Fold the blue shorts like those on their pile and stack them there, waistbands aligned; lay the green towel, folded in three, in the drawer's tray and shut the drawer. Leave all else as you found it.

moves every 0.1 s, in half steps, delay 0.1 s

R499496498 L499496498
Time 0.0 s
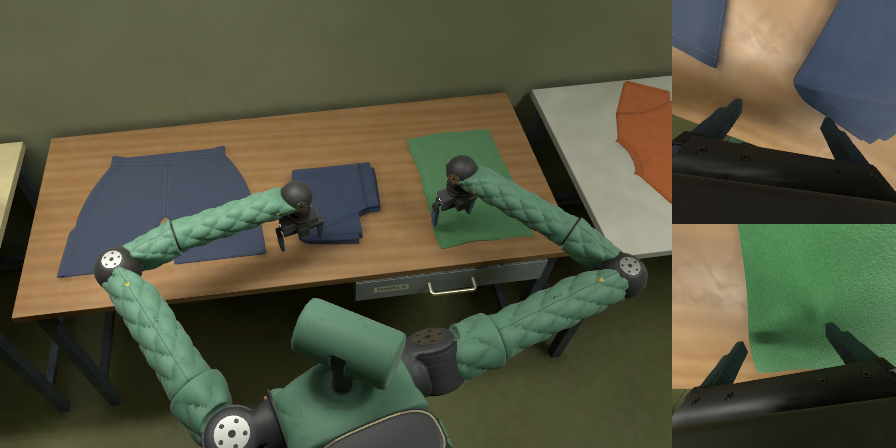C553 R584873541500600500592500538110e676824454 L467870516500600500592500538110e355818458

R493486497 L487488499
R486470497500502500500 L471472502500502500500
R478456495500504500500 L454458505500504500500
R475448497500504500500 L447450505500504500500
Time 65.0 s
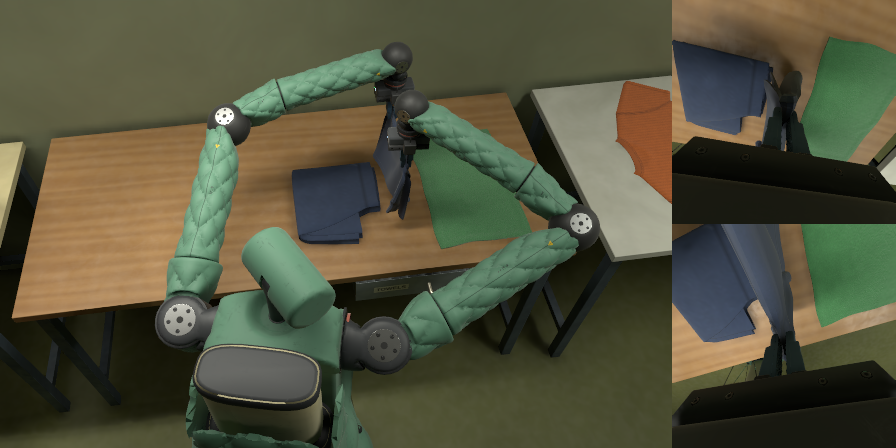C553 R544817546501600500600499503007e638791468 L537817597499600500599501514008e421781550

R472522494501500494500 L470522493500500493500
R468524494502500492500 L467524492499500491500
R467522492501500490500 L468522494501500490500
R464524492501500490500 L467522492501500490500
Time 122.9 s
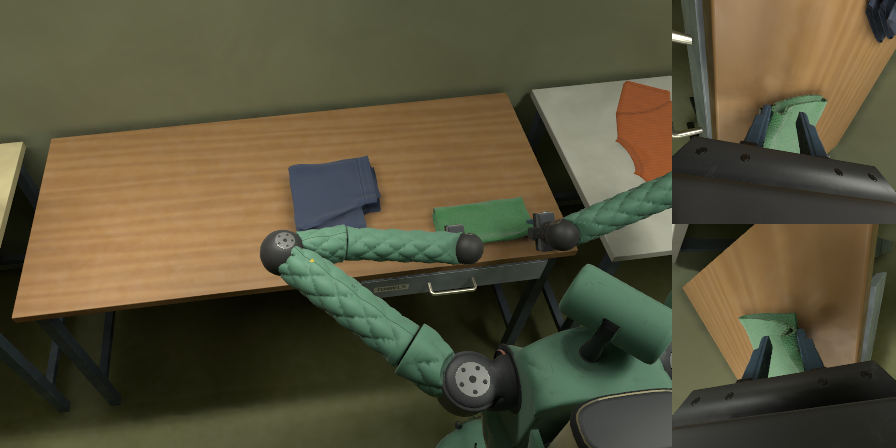C553 R644874530490575565511566426035e761775501 L578875519491575566490434574036e462809462

B455505500
B446506501
L501498502 B439507501
B434507500
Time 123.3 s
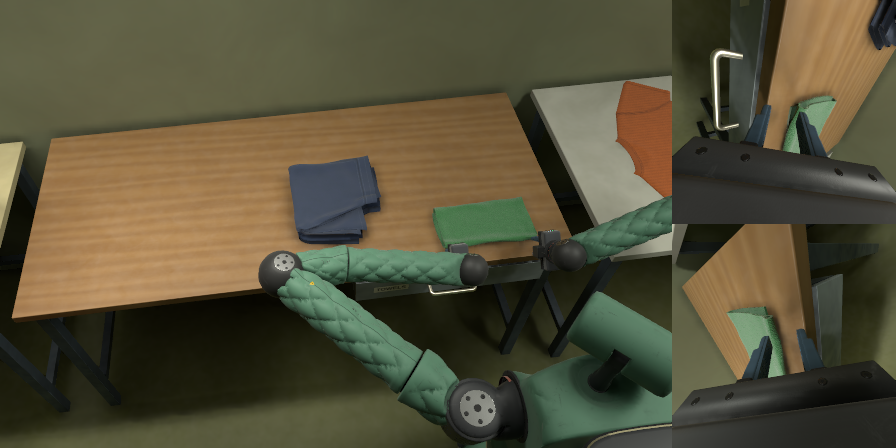C553 R645874514490574566511567427035e761775484 L578874504491574566490433573036e462809445

B432507500
B429508501
B428508501
B431508500
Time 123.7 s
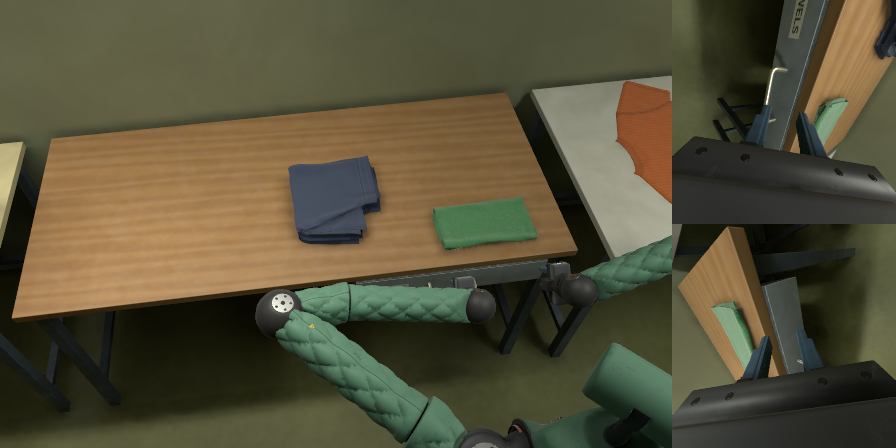C553 R645874487490574566511567427035e762775456 L579874477490574566490433574036e463809416

B435507500
B441506501
B447506501
B456505500
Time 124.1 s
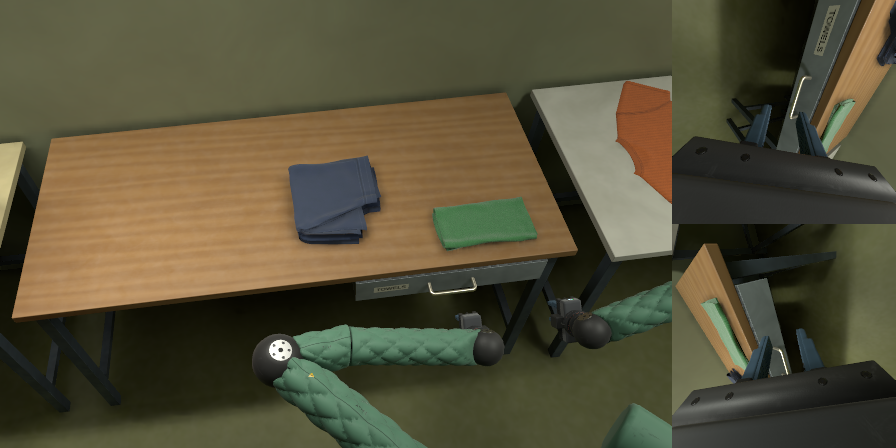C553 R645874456490574566511567427035e762775429 L579874445490574566489433573036e463809389

B464504500
B475502500
B486502500
hold
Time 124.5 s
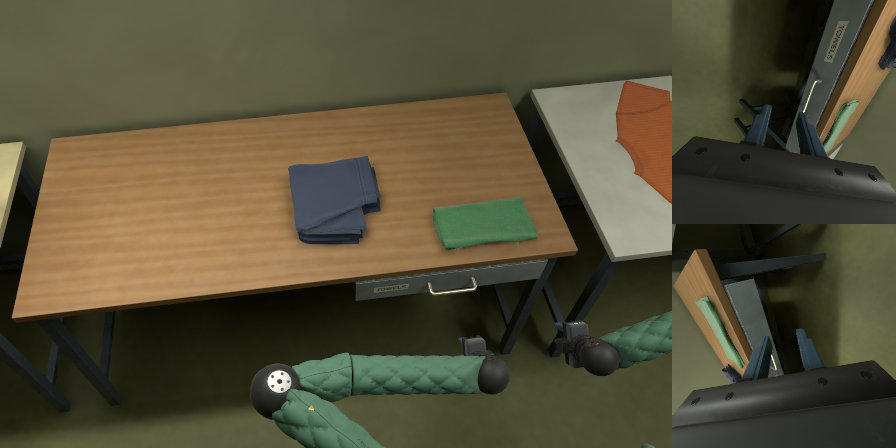C553 R646874440490574566511567427035e763776414 L580874430490574566489433573036e464809373

hold
hold
hold
hold
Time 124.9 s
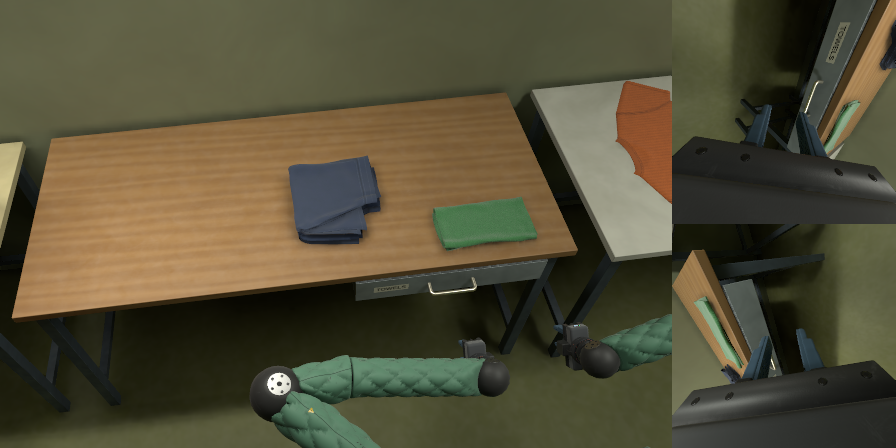C553 R646874440490574566511567426035e763775412 L580874429490574566489433574036e464809372

hold
hold
hold
R500484500497492495500 L503498512
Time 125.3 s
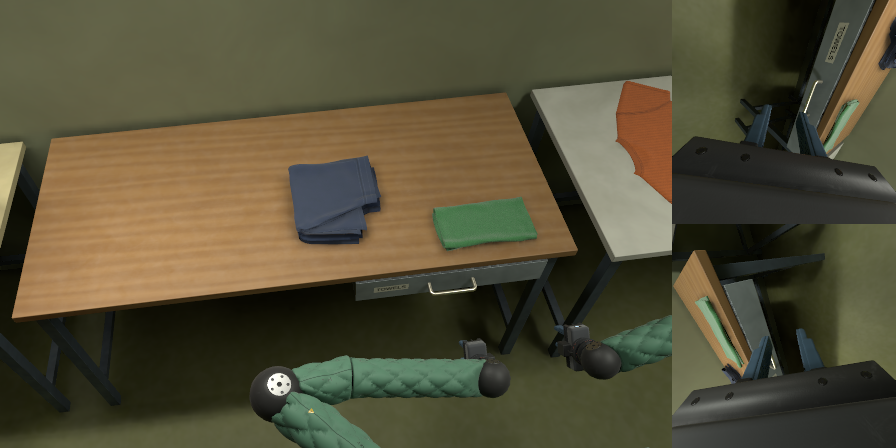C553 R646874439490574566511567427035e763775412 L580874429490574566489433573036e464809372

R499470503494486490500 L505496523
R497460507493482488500e517488482 L507496531503500501500
R497460507492480486500e525506487 L507498533
R496462509490480488500e519500486 L509502537
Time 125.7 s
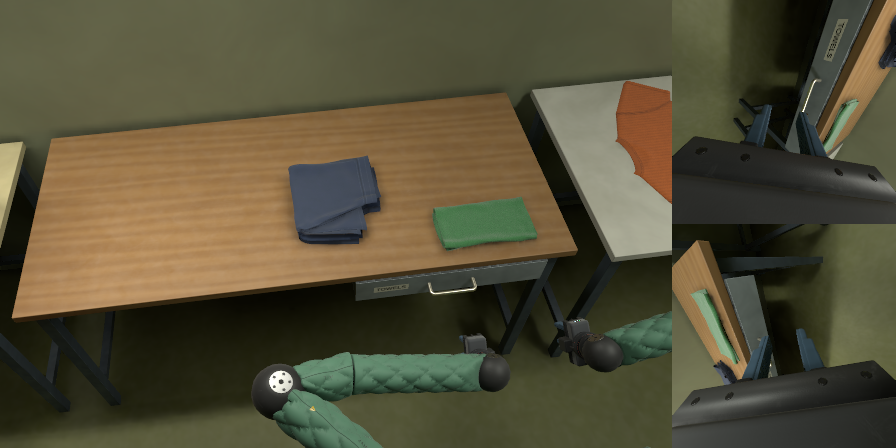C553 R645869440489577563521564426035e765772409 L580874433490574567489433573036e465809374

R496460512489478486514 L507502538
R494456513489476483500 L507502538502500499500
R494454513489476483500 L506500539
R495456515489474483500 L508502542503500501500e515504521
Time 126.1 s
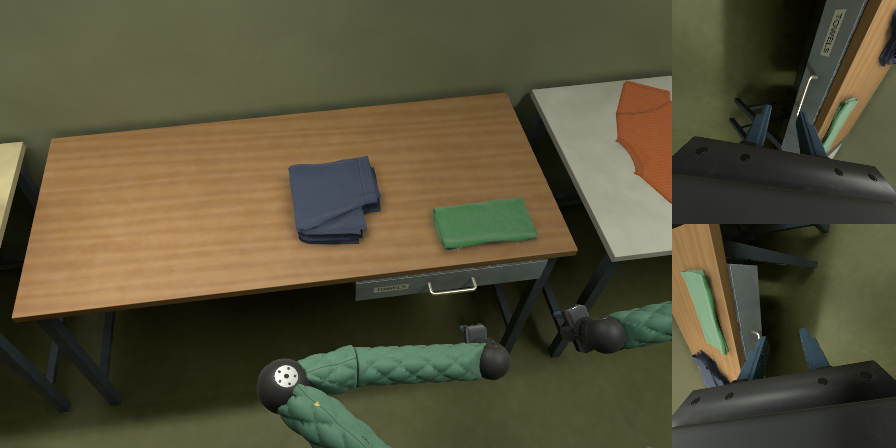C553 R645861443488583555539555426049e768769405 L582875441490573567489432573036e467810377

R495454518488474481500 L507504545e515504521
R494456520488472481500 L506506543503500501500e514506519
R492456521486472481500 L506508543e514510519
R492458521486472481500 L506508543503500501500e518510522
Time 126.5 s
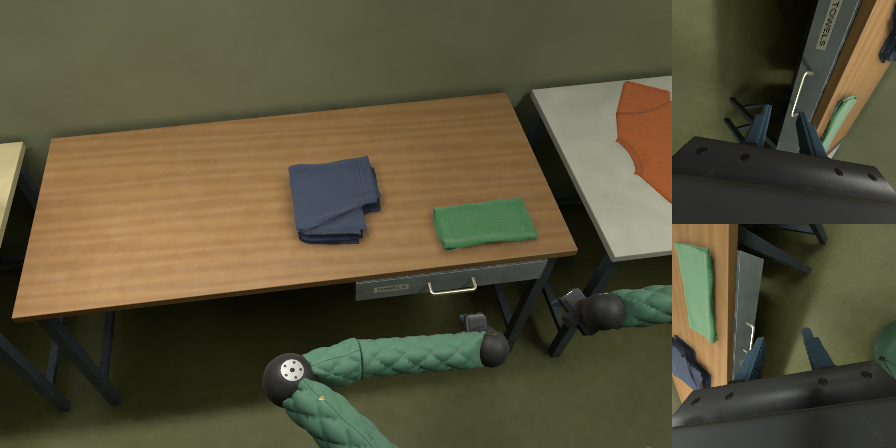C553 R643852447490588546559542431049e766762402 L583876451490573568490431572036e470810381

R492460521488472481500 L506510543e512512519
R490460522489470483500 L505510542503502501500e513512518
R490462525488468484500 L505510542e513512518
R486464527485468488500 L504510540502500499500e516512518
